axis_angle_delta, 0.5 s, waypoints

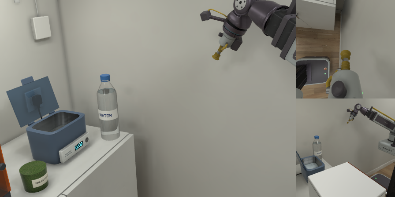R 365 484 314, 18 50 -85, 91 24 34, 40. Camera -569 267 529, 84 42 -34, 43 -90 -4

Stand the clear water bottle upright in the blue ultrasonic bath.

position: -7.5 18.0 -4.0; rotation: 0.51 -0.67 0.54 28.2
